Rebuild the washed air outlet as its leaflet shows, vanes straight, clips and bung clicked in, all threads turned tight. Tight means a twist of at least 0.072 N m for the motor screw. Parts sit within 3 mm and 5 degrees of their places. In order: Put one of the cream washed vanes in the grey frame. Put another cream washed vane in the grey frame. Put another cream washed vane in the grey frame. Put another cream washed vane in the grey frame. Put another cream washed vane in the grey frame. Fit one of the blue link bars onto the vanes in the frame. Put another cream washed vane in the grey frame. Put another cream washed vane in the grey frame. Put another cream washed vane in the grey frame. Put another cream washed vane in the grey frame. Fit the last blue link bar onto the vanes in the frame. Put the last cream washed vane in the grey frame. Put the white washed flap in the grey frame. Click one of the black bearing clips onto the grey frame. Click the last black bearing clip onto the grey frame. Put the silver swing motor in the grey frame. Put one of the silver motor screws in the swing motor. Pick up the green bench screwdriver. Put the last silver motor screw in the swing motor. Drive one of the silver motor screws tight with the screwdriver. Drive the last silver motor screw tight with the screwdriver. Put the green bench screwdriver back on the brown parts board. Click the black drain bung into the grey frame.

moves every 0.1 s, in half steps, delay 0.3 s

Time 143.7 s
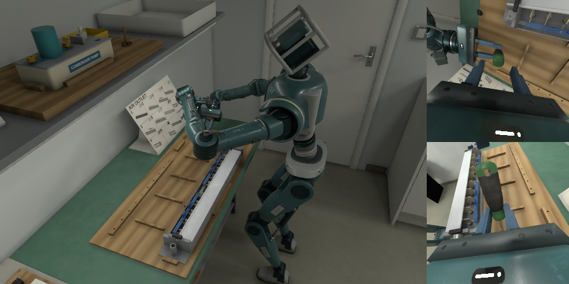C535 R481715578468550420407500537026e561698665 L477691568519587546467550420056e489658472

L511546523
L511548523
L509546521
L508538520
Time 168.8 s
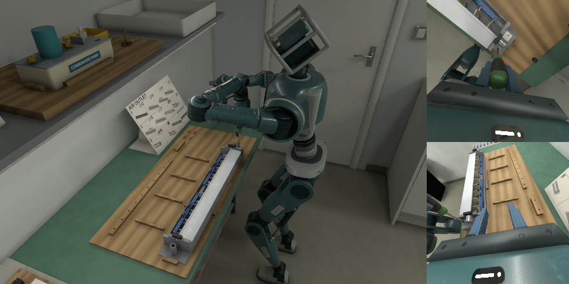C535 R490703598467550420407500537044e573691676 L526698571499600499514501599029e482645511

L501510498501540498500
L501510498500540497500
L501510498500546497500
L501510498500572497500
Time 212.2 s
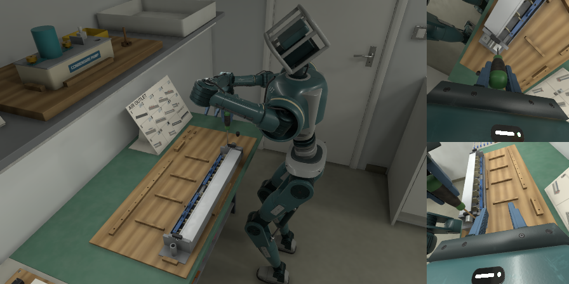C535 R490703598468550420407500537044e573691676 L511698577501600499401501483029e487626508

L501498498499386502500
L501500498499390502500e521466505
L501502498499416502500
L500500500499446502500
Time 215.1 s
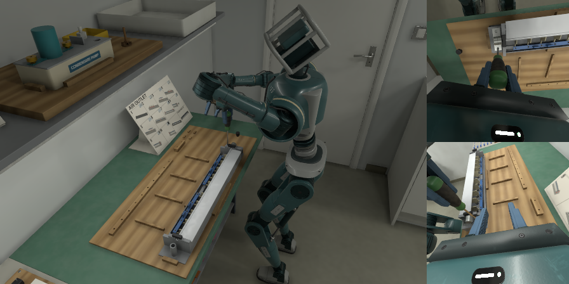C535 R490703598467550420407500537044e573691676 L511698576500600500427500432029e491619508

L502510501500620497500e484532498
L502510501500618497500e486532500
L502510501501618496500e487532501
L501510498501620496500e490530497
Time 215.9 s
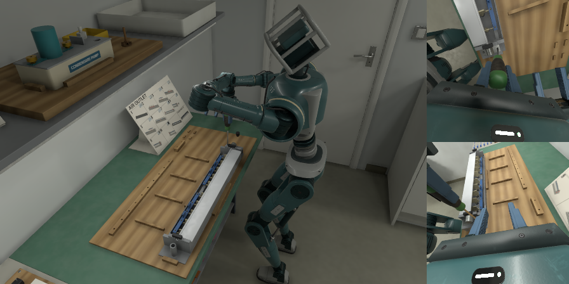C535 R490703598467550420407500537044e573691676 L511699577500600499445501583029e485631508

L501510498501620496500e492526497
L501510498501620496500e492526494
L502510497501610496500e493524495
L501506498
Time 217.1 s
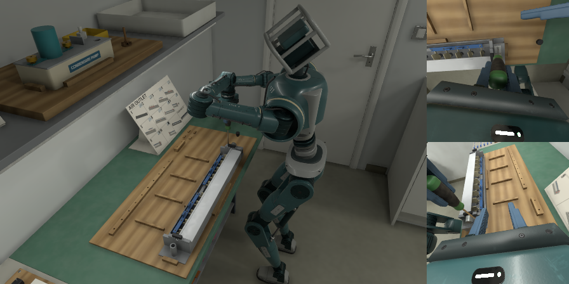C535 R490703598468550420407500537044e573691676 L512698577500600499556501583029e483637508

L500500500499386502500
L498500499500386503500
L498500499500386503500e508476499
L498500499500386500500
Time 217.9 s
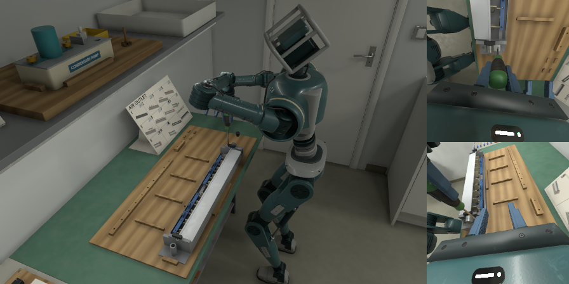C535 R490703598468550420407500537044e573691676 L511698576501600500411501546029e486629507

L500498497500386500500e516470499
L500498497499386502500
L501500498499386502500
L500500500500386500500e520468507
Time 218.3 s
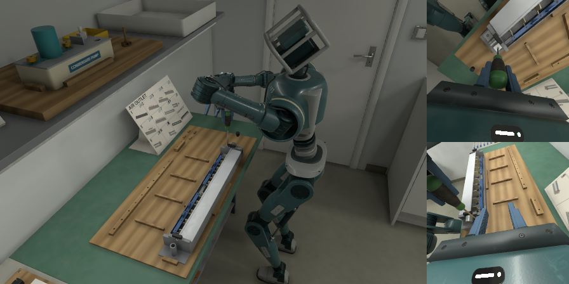C535 R490703598468550420407500537044e573691676 L511698577501600500407501463029e489623508

L500500500500386500500
L501500498499386502500
L501500498499386502500e529464511
L501500498499384502500
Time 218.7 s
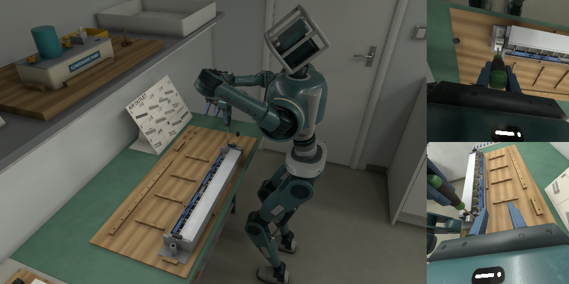C535 R490703598468550420407500537044e573691676 L511698576501600500466501406029e493616508

L501500498499392502500
L501502498499432502500
L500504500
L500508500
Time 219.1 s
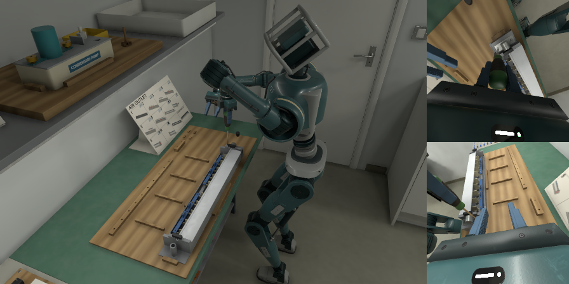C535 R490703598468550420407500537044e573691676 L511698576500600500548500412029e498608511

L500512497498500499500
L500510497
hold
hold
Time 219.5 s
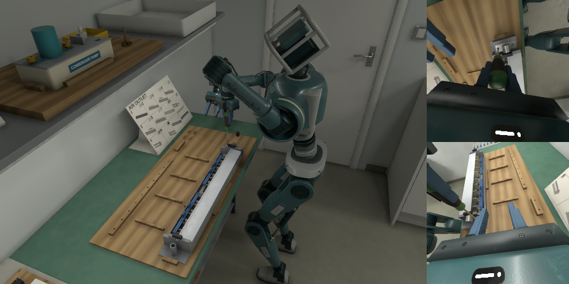C535 R490703598468550420407500537044e573691676 L511699576500600501564501424029e500606512

L498512499498550499500e486516502
L498512499498598499500e472532495
L497512500500616497500e467542491
L497512500500618497500e469542492
L497512500500618497500e470542493
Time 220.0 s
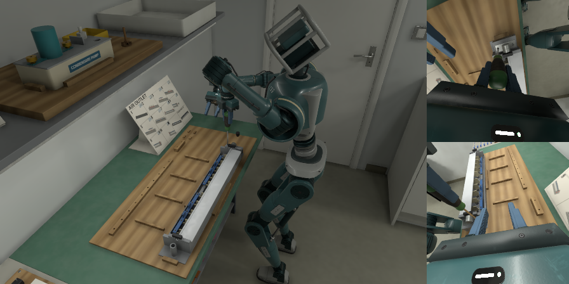C535 R490703598467550420407500537044e573691676 L511699576500600501545501411029e498609511

L498512499501620498500e473540493
L498512499501620498500e476540493
L499512502500618497500e478538499
L499512502500618497500e481536499
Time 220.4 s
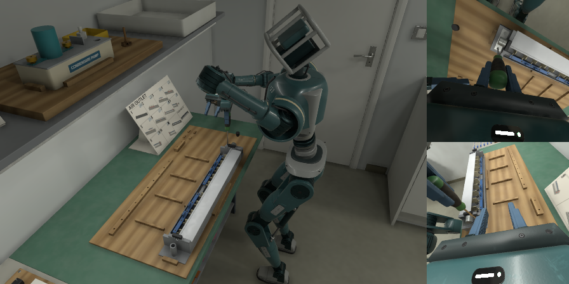C535 R490703598467550420407500537044e573691676 L511699577501600500462500407029e492617509

L499512502501620498500e481536499
L500512500502620497500e484534498
L499512502501618496500e486532500
L500512503500618497500e486532502
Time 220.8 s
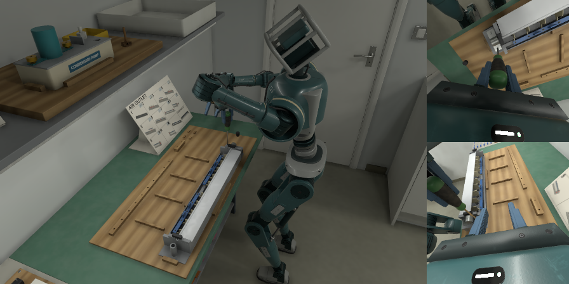C535 R490703598467550420407500537044e573691676 L511699577501600499409500459029e489622509

L502512501501620498500e487530501
L503512500502620497500e487534501
L503512500502614497500e488530499
L497500500500466500500e504490501
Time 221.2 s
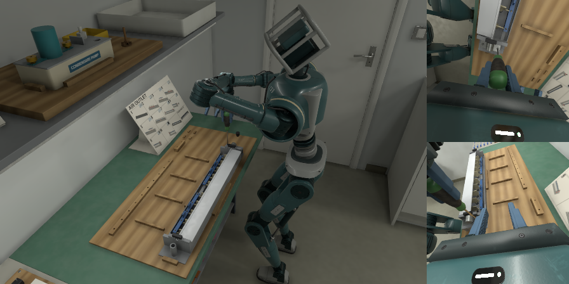C535 R490703598467550420407500537044e573691676 L511699577501600498410502543029e487627509

L497500500
hold
L500500500
hold
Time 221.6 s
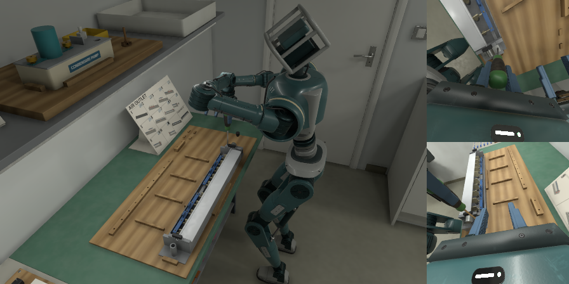C535 R490703598467550420407500537044e573691676 L511699577500600498441502581029e486630509

hold
L500504500
L500504500500508500500
L500504500500524500500
L500504500500540500500
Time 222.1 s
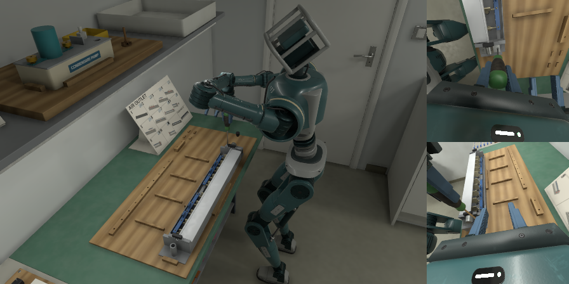C535 R490703598468550420407500537044e573691676 L511699577501600498425502566029e486629509

L500504500500546500500
L500504500500540500500
L500504500500524500500
hold
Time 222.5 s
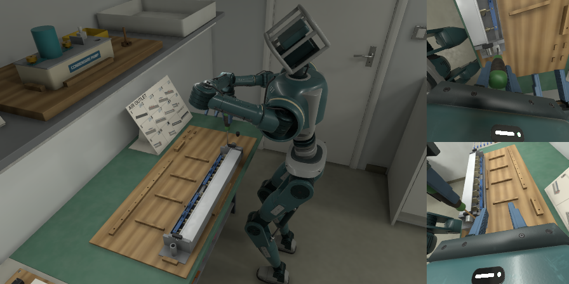C535 R490703598467550420407500537044e573691676 L511699577500600498437502577029e486630509

hold
L500504500500492500500
L500504500500482500500
L500502500500484500500
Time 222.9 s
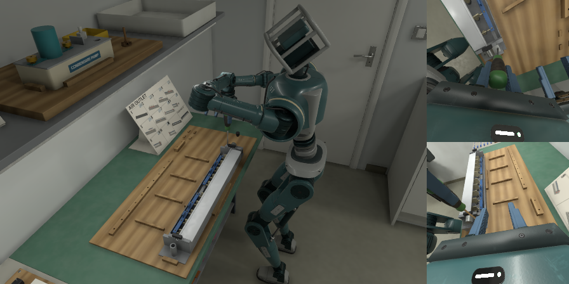C535 R490703598468550420407500537044e573691676 L511699577500600498451502587029e485631509

L498498499
L498492499
L500488500e504488498
L500490500
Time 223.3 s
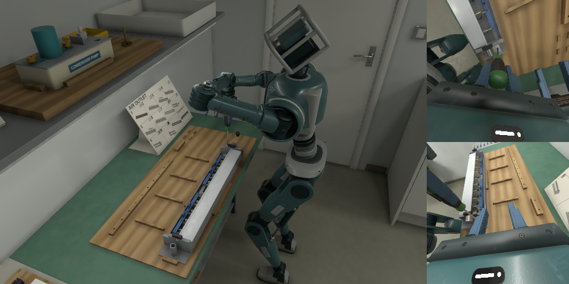C535 R490703598468550420407500537044e573691676 L511699577500600498444502582029e485631509

hold
hold
hold
L498482499502480501500
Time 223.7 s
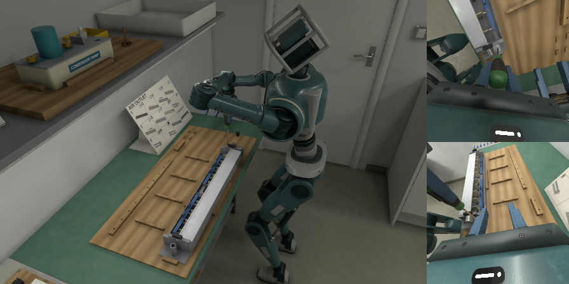C535 R490703598468550420407500537044e573691676 L511697577500600498444502583029e486629509

L496464499502456501500
L487462498504428501500
L474470499504404501500e514470478
L456482500503394500500e514472483
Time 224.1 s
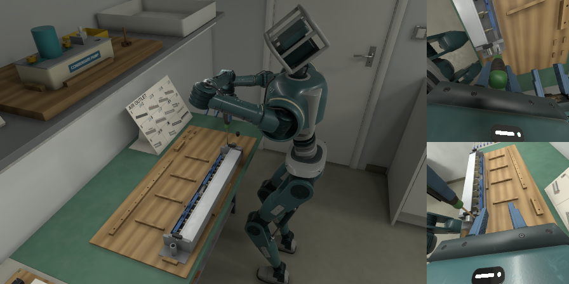C535 R490703598468550420407500537044e573691676 L511694577500600499435501576029e486628508

L442494502500392500500e509482487
L437506502502392497500e504496488
L437514502506394492500e500504480
L440528501514396480500e491524464
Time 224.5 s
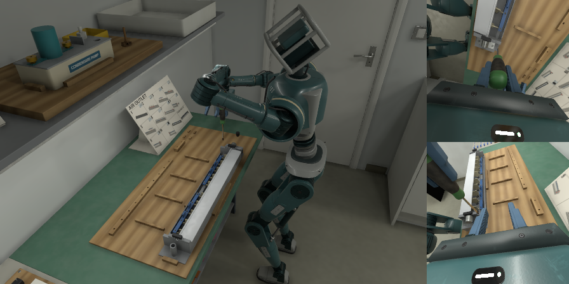C535 R490703598468550420407500537044e573691676 L504689577500600501401500516029e489623504

L444546499524402470500e486546441
L448564497536412464500e485568421
L454568496542422461500e492580411
L465554497535442468500e500564428
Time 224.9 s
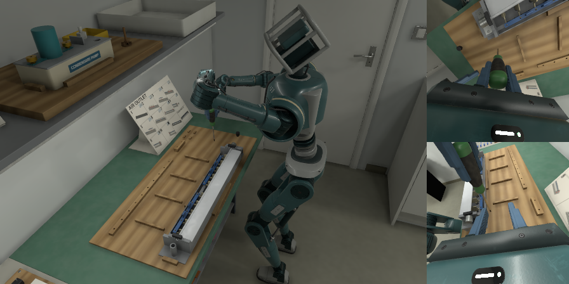C535 R490703598467550420407500537044e573691676 L490694577508599511419513442029e489624499

L480536498524462480500e503544455
L492516501511482491500
L497506500
hold
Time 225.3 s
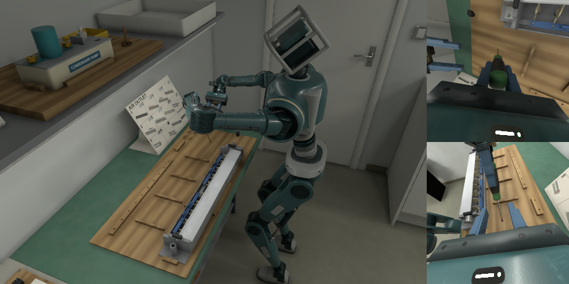C535 R490703598468550420407500537044e573691676 L481707576519588544466548419029e487640481

hold
hold
R493512483
R485524462
R478536442
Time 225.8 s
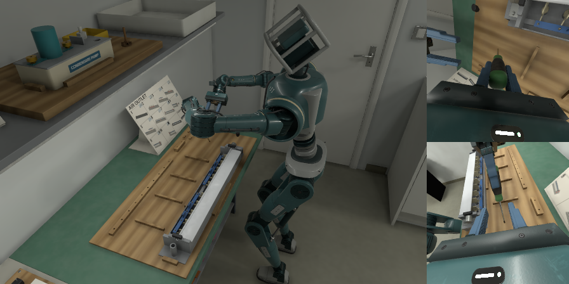C535 R490703598468550420407500537044e573691676 L480708576519587546469550419029e487642480

R472542436
R476538441501500498500
R481530452
R485524462
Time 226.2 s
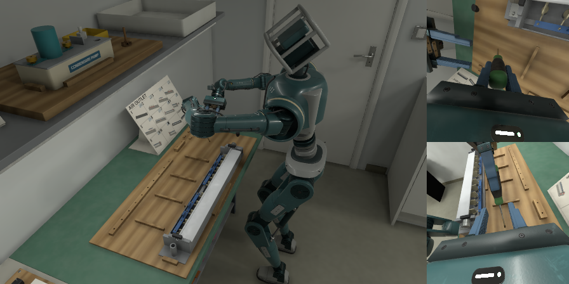C535 R487707591468550420407500537044e568694673 L480708576519587546468550419029e487641480

R488518472
R494510484
hold
hold
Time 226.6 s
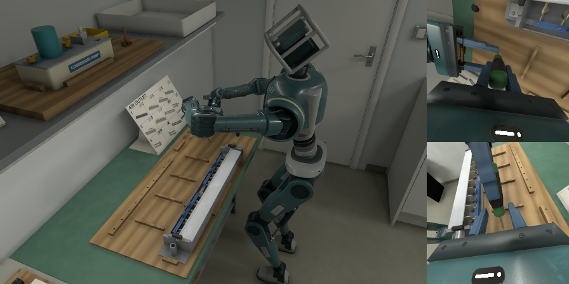C535 R482714580468550420407501537044e561697666 L480708576519587546468550419029e487641480

R502500501500500500460
R500500500500500500460
R500500500500500500460
hold
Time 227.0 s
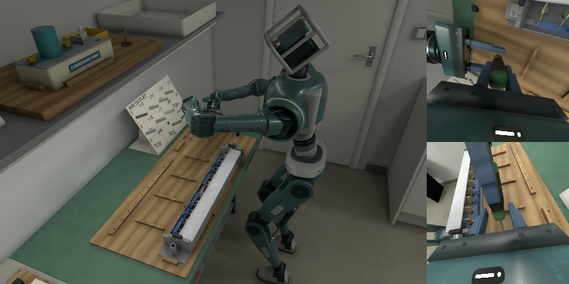C535 R481716578468550420407500537044e560698664 L480708576519587546468550419029e487641480

hold
hold
hold
hold
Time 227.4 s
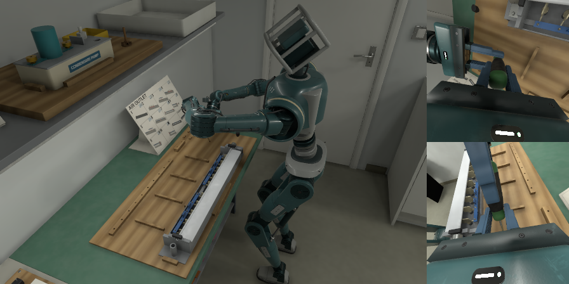C535 R481716578468551420407501537026e560698664 L481708576519587546468550419029e487641480

L500500500502498501515
hold
L500500500500500500500
L500500500
L498492496
L495480489
L492462480
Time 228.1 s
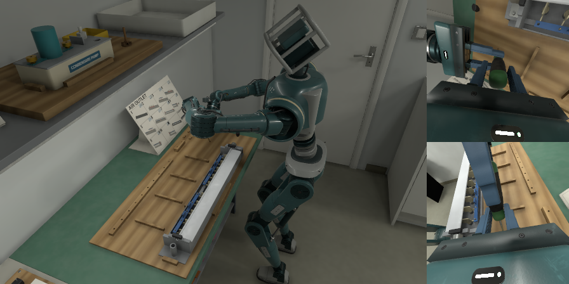C535 R482716578468551420407501537026e560698664 L481708576518587546469550419044e487642480

L491446471
R511504508508490503500 L496450478499508502500
R531510522522470511500 L512472497497520508500
R549518535536448516500 L530502519495532511496
